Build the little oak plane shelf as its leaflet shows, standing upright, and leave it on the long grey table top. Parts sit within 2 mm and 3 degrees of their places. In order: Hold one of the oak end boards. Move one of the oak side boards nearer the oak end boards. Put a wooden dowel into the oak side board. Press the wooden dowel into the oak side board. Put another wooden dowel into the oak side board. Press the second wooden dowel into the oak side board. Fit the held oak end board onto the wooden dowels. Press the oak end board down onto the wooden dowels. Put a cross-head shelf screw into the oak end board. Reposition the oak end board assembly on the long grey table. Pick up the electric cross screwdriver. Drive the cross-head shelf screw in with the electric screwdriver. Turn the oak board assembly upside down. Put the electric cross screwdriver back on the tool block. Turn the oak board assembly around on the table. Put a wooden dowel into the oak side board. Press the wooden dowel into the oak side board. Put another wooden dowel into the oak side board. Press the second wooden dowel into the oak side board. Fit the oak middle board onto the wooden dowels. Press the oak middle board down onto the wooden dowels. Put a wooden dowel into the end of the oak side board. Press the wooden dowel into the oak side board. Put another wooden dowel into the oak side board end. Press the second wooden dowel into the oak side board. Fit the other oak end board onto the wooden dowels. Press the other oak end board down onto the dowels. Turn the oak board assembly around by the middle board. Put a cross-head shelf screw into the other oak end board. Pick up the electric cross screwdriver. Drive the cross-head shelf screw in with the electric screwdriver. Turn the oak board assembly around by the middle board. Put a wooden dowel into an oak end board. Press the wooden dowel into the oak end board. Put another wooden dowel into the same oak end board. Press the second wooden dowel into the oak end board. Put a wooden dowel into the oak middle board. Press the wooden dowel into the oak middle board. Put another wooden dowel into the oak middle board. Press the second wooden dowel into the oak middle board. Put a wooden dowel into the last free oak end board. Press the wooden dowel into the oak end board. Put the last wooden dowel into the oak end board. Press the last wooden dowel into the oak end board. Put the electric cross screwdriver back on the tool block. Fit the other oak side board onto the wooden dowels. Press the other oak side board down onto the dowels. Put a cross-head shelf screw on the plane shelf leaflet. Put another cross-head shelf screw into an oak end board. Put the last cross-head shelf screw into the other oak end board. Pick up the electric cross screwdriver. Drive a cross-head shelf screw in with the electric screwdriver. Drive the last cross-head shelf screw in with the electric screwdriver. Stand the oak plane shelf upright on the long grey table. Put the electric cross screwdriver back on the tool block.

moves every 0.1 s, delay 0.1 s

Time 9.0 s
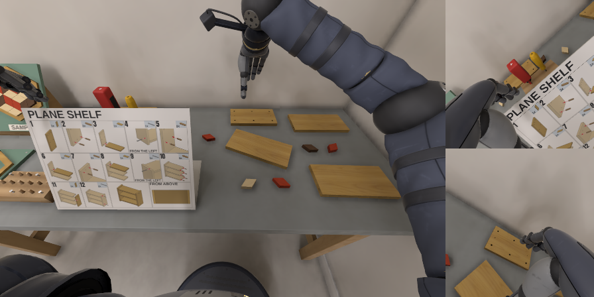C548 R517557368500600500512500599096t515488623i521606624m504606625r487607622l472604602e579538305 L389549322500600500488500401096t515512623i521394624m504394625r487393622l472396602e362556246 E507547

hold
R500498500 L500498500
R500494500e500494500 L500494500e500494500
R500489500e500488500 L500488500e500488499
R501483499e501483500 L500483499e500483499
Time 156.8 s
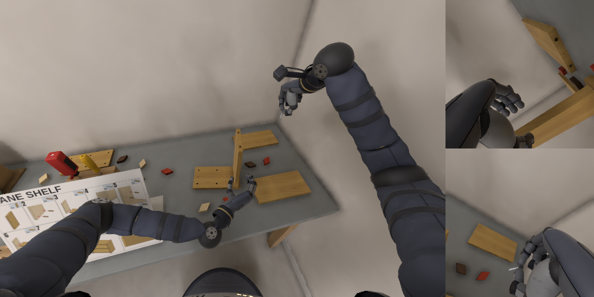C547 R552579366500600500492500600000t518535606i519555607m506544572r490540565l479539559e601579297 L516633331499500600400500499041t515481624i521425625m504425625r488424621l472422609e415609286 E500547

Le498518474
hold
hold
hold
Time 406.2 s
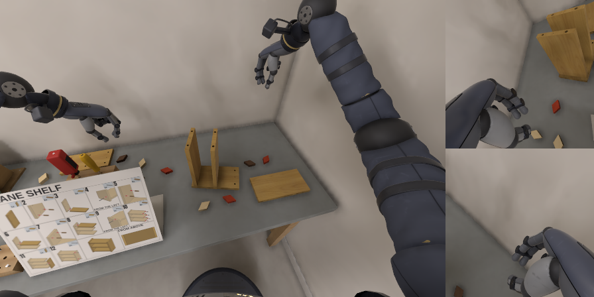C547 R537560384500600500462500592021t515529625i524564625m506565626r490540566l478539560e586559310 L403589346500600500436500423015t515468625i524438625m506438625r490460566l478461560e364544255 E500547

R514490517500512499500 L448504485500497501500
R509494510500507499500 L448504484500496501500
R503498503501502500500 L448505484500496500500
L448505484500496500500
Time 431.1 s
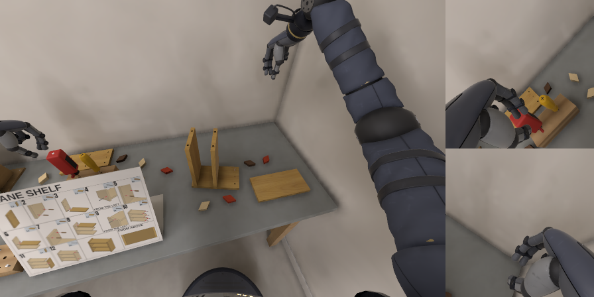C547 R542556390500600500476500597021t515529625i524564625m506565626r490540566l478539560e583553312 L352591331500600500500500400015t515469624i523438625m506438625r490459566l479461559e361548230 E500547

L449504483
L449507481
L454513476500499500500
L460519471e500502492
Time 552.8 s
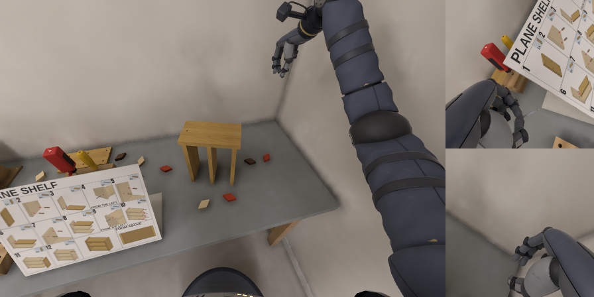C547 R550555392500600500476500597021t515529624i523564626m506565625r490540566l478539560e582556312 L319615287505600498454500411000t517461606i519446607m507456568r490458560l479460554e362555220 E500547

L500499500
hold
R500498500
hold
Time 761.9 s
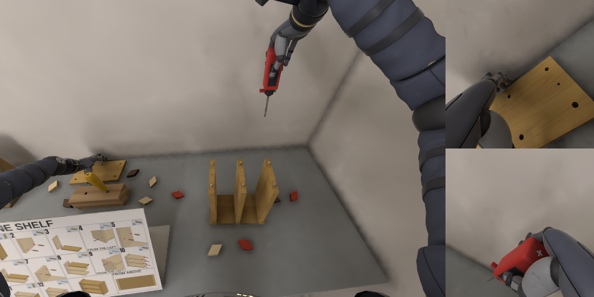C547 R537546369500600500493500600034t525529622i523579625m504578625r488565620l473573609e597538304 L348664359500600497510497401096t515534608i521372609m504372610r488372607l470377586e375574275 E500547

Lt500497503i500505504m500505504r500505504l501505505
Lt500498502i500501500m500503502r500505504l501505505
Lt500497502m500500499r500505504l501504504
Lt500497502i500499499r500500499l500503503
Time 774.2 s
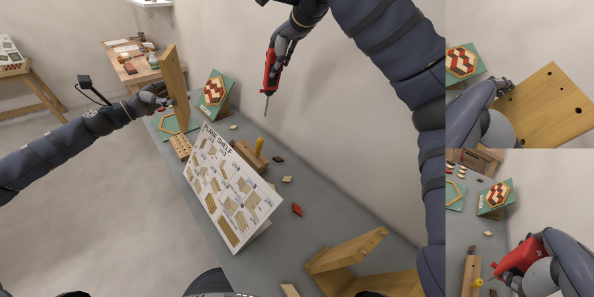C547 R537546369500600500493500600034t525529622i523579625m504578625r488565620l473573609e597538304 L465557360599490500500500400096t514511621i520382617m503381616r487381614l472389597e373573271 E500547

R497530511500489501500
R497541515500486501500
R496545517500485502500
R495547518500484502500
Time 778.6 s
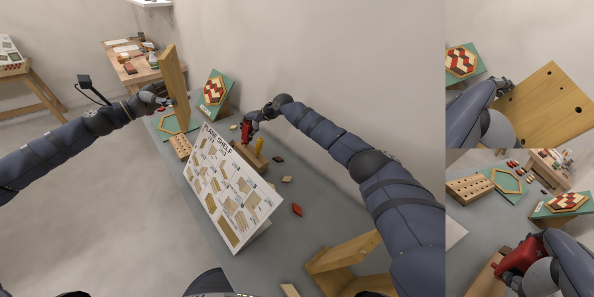C547 R531624389496600499435498576034t525529622i522579625m504578625r488565620l473573609e590578304 L465557360599490500500500400096t515511622i520382616m503381616r487381614l472389597e373573271 E500547

hold
Lt501474504i501513505m501504501r499504502
hold
R500497499
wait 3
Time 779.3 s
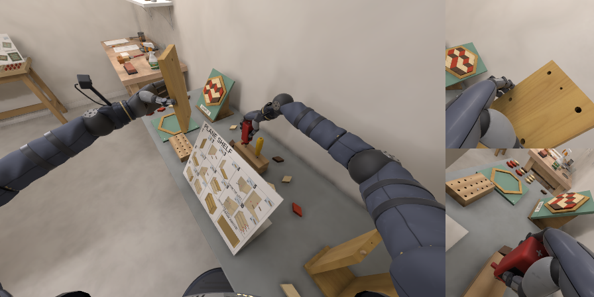C547 R531624389496600499435498576034t525529622i522579625m504578625r488565620l473573609e590578304 L465557360599490500500500400096t514510622i520381616m504380616r487381614l472389597e373573271 E500547

R500499499t500526490i499481497m500494499
Rt500501500i500499500m500499500
Rt500499500i500501500m500501500r500502500l500502500
Rt500498500i500503500m500503500r500503500l500503500
Rt500498499i500504500m500504500r500505500l500505500
Rt497489500i500507500m500508500r500512501l500508500 Lt503475503i501514505r500505502
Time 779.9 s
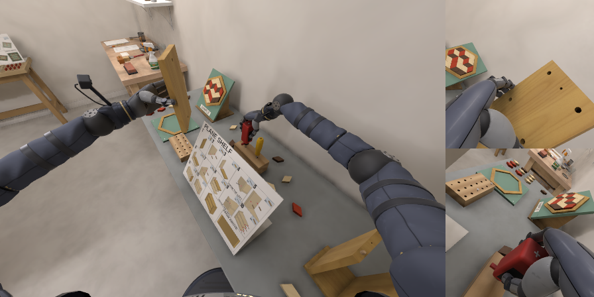C547 R531624389496600499435498576040t525526623i523582626m504580626r488567620l473575609e590578304 L465557360599490500500500400096t514510622i520381616m504380616r487381614l472389597e373573271 E500547

Rt494478501i499514500m500514500r500517501l500512500
Rt493480502r500522501l500512499
Rt494488501i499506500m500505500r500514500
Rt496496500i499498499m500498499r500506500l500503499
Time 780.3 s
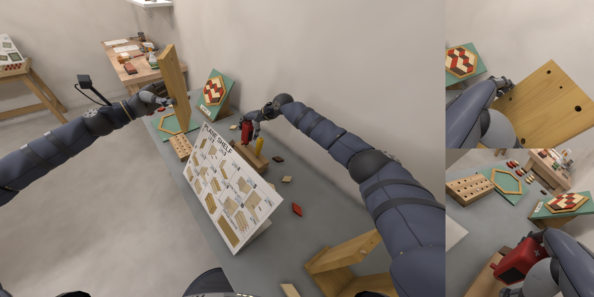C547 R531623389496600499435498576075t519505624i522596626m504594626r488589622l473589609e590578304 L465557360599490500500500400096t515510622i520381616m504380616r487381614l472389597e373573271 E500547

Rt497499500i499495500l500503499
hold
R500500499i500498500m500499500l500501500
Rl500501500 Lt500476504m500505502
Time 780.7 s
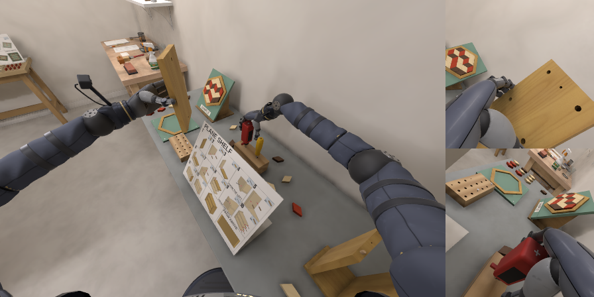C547 R531623389496600499435498576073t516503624i521591626m504591625r488591622l473592608e590578304 L465557360599490500500500400096t515510622i520381616m504380616r487381614l472389597e373573271 E500547

hold
hold
R500485500
R500469500
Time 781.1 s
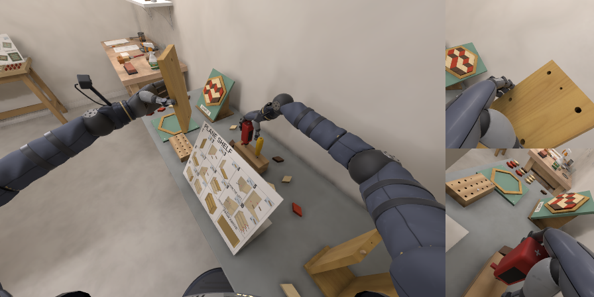C547 R531623389496600498435498576073t515503624i521590625m504591625r488591622l472593608e590578304 L465557360599490500500500400096t514511622i520381616m503380616r487381614l472389597e373573271 E500547

R500458499 Lt503475503
R500455499
R500459500
R500468499e501481504
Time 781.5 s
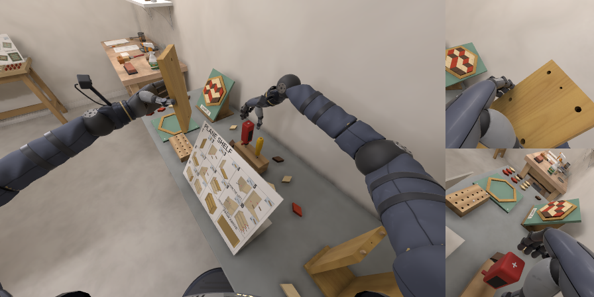C547 R531605389496600499435498576073t515503625i521590625m504591625r488591622l472593608e591571306 L465557360599490500500500400096t515510621i520381616m503380616r487381614l472389597e373573271 E500547

R500482499e502488501
R501494500
R500500500
hold
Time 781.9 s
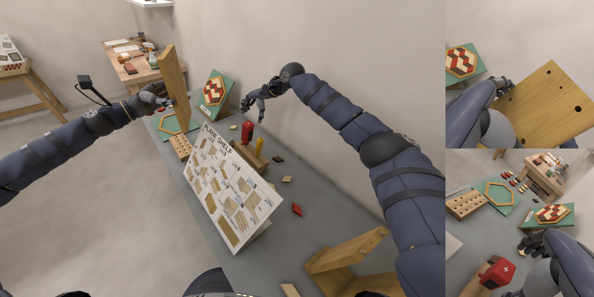C547 R531599389496600499435498576073t515503625i521590625m504591625r488591622l472593608e592566307 L465557360599490500500500400096t515510621i520381616m503380616r487381614l472389597e373573271 E500547

hold
Lt500475504m501505501
hold
hold
hold
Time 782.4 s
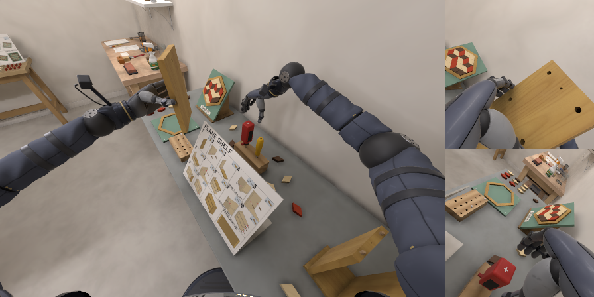C547 R531599389496600499435498576073t515503625i521590625m504591625r488591622l472593608e591566307 L465557360599490500500500400096t514511622i520381616m504381616r487381614l472389597e373573271 E500547

Rt500499500i500503499m500501500
Rt500490499i500513497m500507499r500503499 Lt503475503
Rt498476494i500526490m500521494r500514497l499507497
Rt498468487i500532485m500527491r500526491l499516491
Rt498472484i500525485m500530485r500528489l498523484
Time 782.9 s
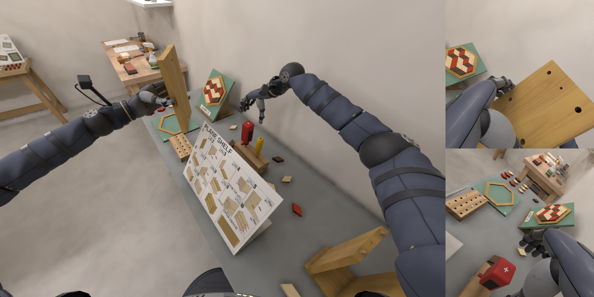C547 R531599389496600499435498576095t515492623i521604622m504599623r488596621l472595607e591566307 L465557360599490500500500400096t514511621i520381616m504381616r487381614l472389597e373573271 E500547

Ri500514491m500520488r500524487l499522483
Rt502493493l498518483
Rt502498497r500507494l498511488
hold
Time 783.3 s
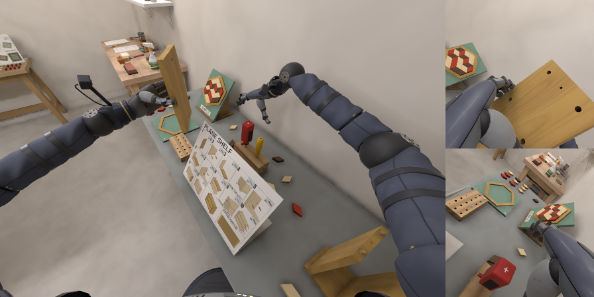C547 R531599389496600499435498576096t514464607i521630607m504629609r488628607l471620590e591566307 L465557360599490500500500400096t515510621i520381616m504380616r487381614l472389597e373573271 E500547

R500495498499501503500t500503502i500497502r500498502l500500501 L504497500
R500487496497503508500t500514509i500491505m500496502 L511493501500500501500
R500480493495505513500t500504503i500497502m500499501 L517491502500500502500e504491512
R500476492494506515500t500515509i500491505m500495503r500499501 L519490502500500502500e505492513
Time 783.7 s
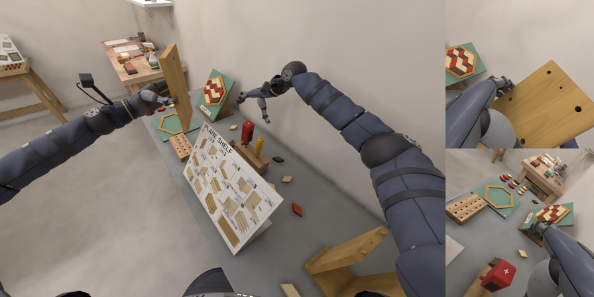C547 R530596389490599497437496578096t515468610i521626610m504629608r488628607l470622587e593566306 L467556360600490500500500400096t515510621i520381616m504380616r487381614l472389597e373572272 E500547

R499474491494506516500t500495497i500502499m500499502 L519490502500500502500e505490513
R498473491493505517500t500505503i500497502m500498501 L518489503501500502500e505486513
R498473491493505517500t500492495i500505498m500501501 L517490502501500502500e506483514
R498474491493506517500 L517491503500500502500e505484512
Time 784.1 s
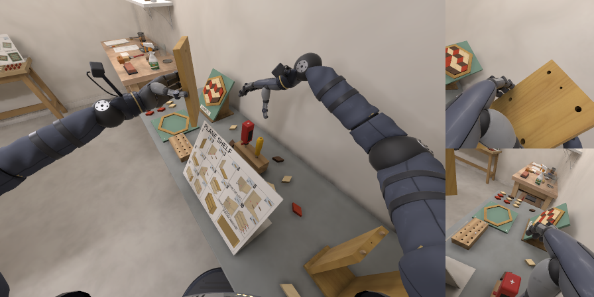C547 R529585385466593490446489583096t515472613i521623612m504626611r488627608l470622587e596567304 L475552362600493499499500400096t515510621i520381616m504380616r487381614l472389597e375567278 E500547

R498475490493506516500 L518490502500500502500e506481513
R499474491493506516500 L518490502500500503500e506476513
R498474490493505517500 L517490502
R498475490494505517500 L517490503500500502500
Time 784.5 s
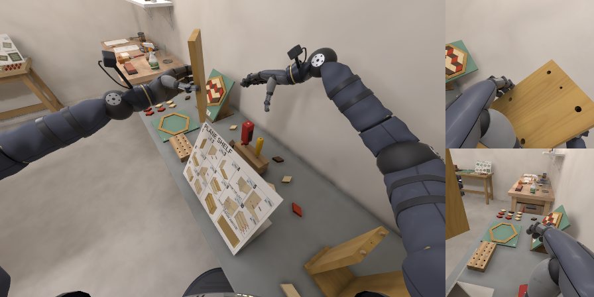C547 R527573381443580485457486589096t515468610i521626611m504627612r488627608l470622587e600568301 L483548363600497499499500400096t515510621i520381616m504380616r487381614l472389597e378559284 E500547

R498475491494506517500 L516490503500500502500
R498475490493506517500 L517490503500500502500
R498475490493506517500 L513492502500499502500
R497475490493505517500e508505491
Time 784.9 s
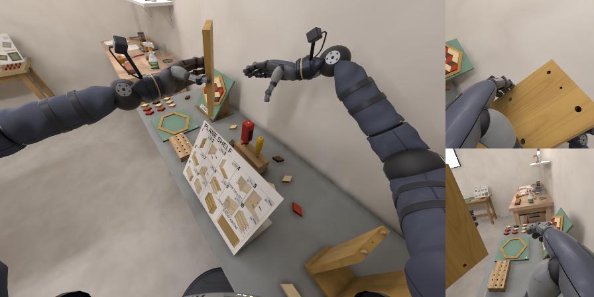C547 R525560377423561484469486594096t515468610i521626611m504627612r488627608l470622587e604571298 L490543365600499499499500400096t515510621i520381616m504380616r487381614l472389597e382548289 E500547

R497476490493505516500e508504491 Lt500475504i501515506r501504502
R496475489494506516500e508504492
R495477489494506516500e508506491
R496475490493505517500e507504492
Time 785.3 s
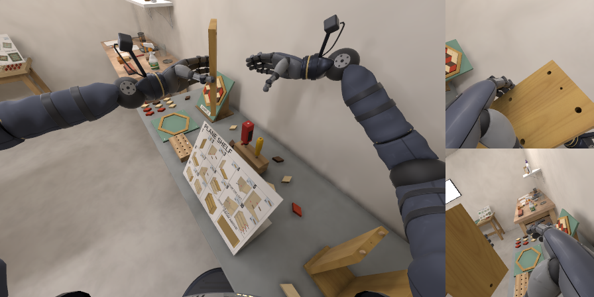C547 R523549372409538486481489598096t515468610i521626611m504627612r488627608l470622587e608574294 L492544365600500500500500400096t514511621i521381616m504380616r488381614l472389597e383545290 E500547

R497476490493505517500 Lt503474503i500514505m499505501r500505502
R497476490494506517500
R489477490494506516500 Lt504475503
R477479490494505514500
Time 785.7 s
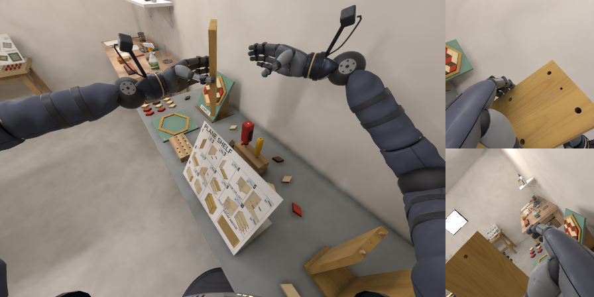C547 R521538368401513492492495600096t515468610i521626611m504627612r488627608l470622587e611575291 L492544365600500500500500400096t514510621i520381616m503380616r488381614l472389597e383545290 E500547

R467485492496503509500
R463493496499501504500
R471498498
R487499499
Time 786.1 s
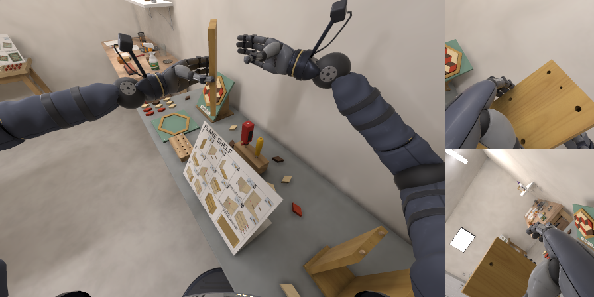C547 R509531366400498497497500600096t515468610i521626611m504627612r488627608l470622587e607573295 L492544365600500500500500400096t515510621i520381616m503381616r487381614l472389597e383545290 E500547

Lt501475504m501505502r500504502
hold
R501500499 L501499499
hold
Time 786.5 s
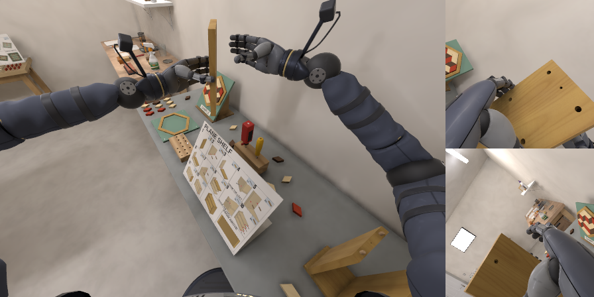C547 R505531365400498497497500600096t515468610i521626611m504627612r488627608l470622587e606573296 L492544365600500500500500400096t515511621i520381616m504381616r487381614l472389597e383545290 E500547

hold
R499500500
hold
R500500500 L500499499
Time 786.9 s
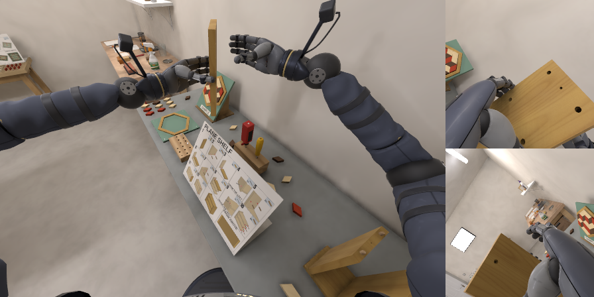C547 R505531365400498497497500600096t515468610i521626611m504627612r488627608l470622587e606573296 L492544365600500500500500400096t515511621i520381616m504381616r487381614l472389597e383545290 E500547

hold
hold
R492500498
R485499498
